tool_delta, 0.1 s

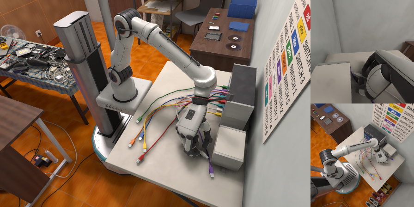R 151 685 366, 29 88 -37, -78 -1 -62, 9, tips 25 45 155, 25 88 157, 9 62 105, -14 57 94, -30 55 84. Base. Camera 698, -4 73 68, 100 5 0

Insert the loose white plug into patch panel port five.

R501501505500500500501t500500500i500500500m500500500r500500500l501500499 B500500500
